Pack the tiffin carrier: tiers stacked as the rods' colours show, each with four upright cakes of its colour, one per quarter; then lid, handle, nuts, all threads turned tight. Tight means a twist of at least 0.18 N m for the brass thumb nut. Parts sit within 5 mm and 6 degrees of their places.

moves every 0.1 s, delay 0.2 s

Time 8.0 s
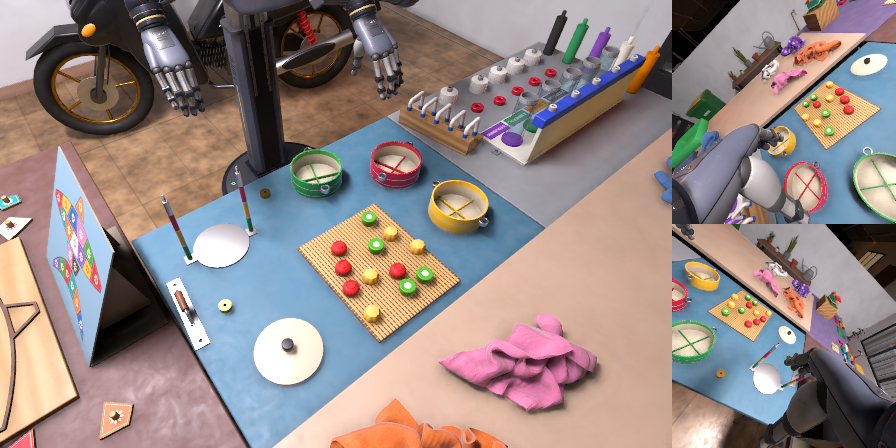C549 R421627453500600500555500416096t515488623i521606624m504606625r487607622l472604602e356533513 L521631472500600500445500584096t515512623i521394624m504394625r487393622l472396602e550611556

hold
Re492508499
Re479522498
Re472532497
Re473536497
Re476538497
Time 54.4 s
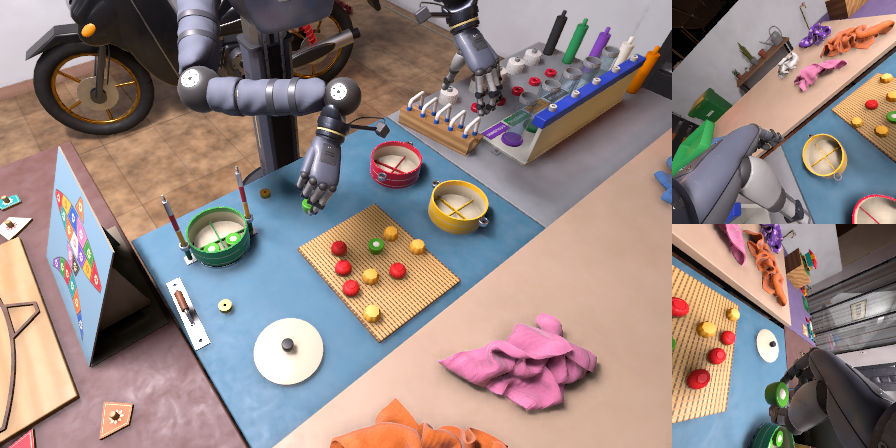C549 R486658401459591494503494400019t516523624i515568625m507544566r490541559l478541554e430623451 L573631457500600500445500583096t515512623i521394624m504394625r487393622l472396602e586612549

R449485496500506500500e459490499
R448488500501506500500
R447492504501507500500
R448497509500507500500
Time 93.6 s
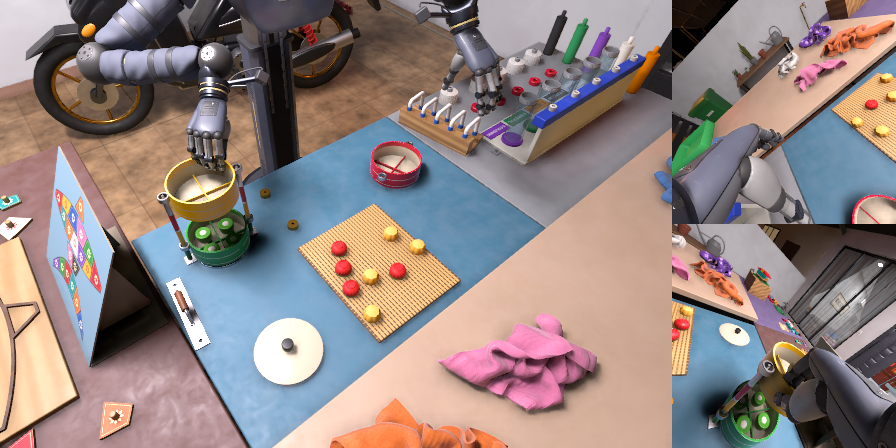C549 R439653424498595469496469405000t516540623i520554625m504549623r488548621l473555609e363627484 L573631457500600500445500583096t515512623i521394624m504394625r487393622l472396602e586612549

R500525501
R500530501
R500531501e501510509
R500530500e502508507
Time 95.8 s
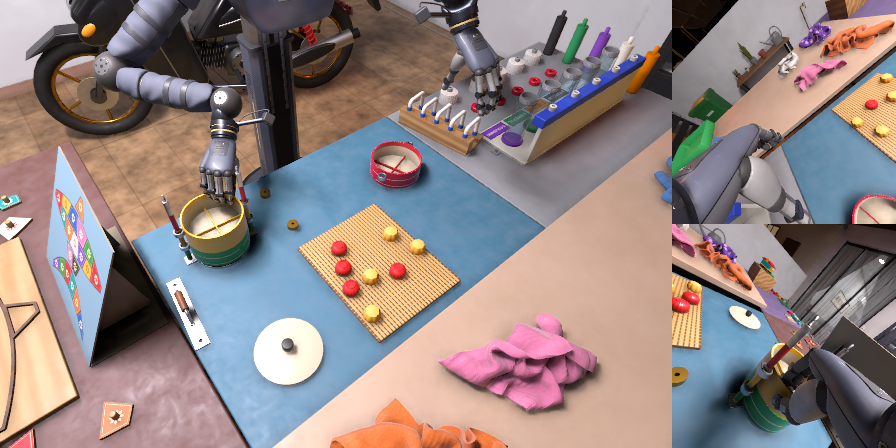C549 R439678424497595468495468405003t516536624i520557626m505552623r488551622l473557609e365636492 L573631457500600500445500583096t515512623i521394624m504394625r487393622l472396602e586612549

R500450500m500508502r500509500l499507500e496481482
R500447500m500504501r499507500e499482482
R500451500e501485483
R500458500e502488485
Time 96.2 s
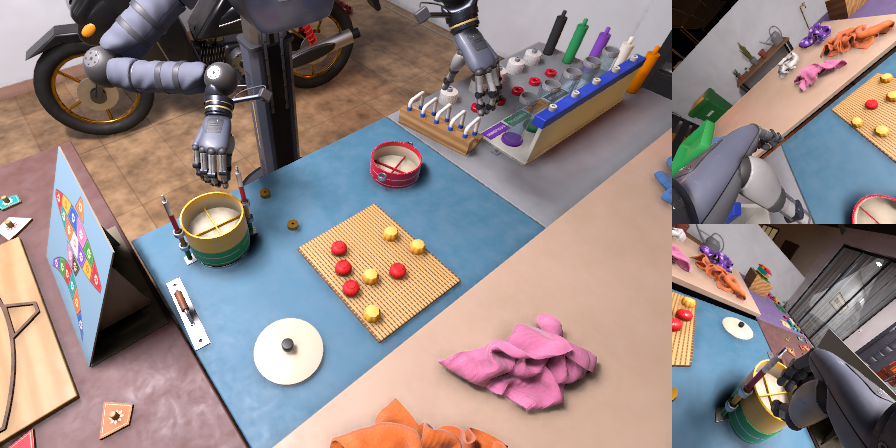C549 R439660424497595468495468405021t515528624i521565626m504563625r488561621l473565609e364630486 L573631457500600500445500583096t515512623i521394624m504394625r487393622l472396602e586612549

R500468500e503491488
R500478500
R500489500
R500496500
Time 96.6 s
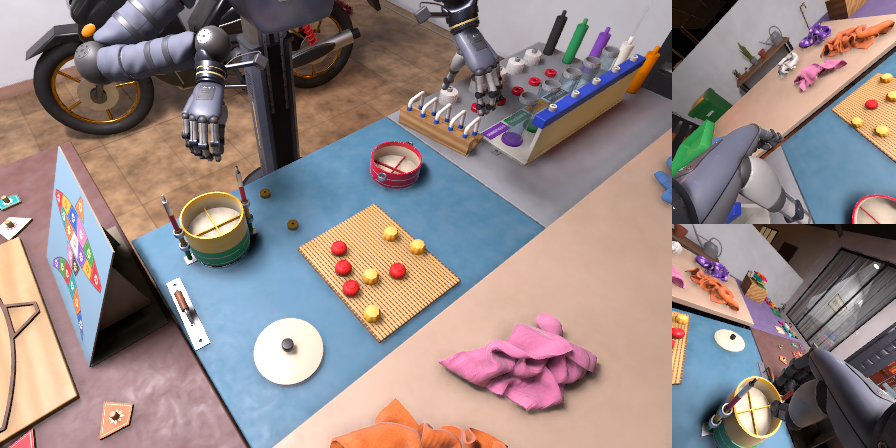C549 R439642424497595468495468405022t515528625i521565626m504565625r487566621l472568609e364624480 L573631457500600500445500583096t515512623i521394624m504394625r487393622l472396602e586612549

hold
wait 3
R500501500
hold
R500501500
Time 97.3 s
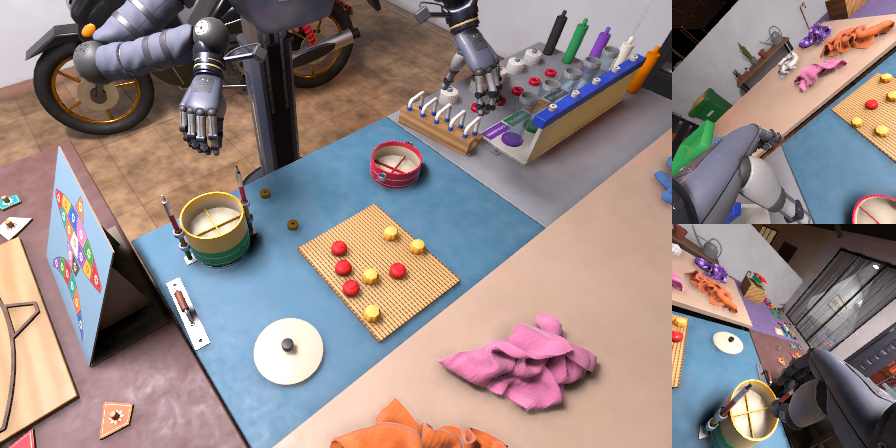C549 R439639424497595468495468405022t515528625i521565626m504565625r487566621l472568609e365624479 L573631457500600500445500583096t515512623i521394624m504394625r487393622l472396602e586612549

hold
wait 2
Rt500496501i500506502m500497498r500499500
Rt500484502i498519502m501485486r501489493l501495499
Rt500470501i496532500m502477467r502478476l505480488
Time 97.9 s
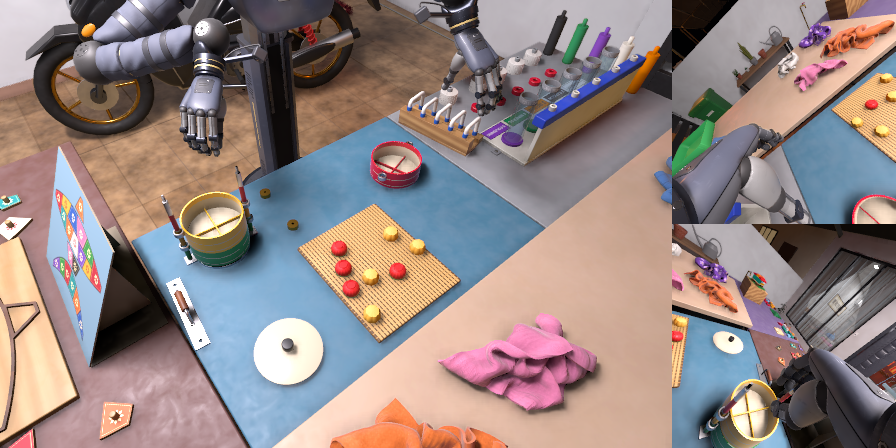C549 R439640424497595468495468405022t515528625i521565626m504565625r487566621l472568609e365624479 L573631457500600500445500583096t515512623i521394624m504394625r487393622l472396602e586612549

Rt500466498i495532497m502482460r502476457l507471468
Rt500475496i496521496m501494469r502487458l505479458
Rm500500485r501497475l501493466
Rm500500495r500500491
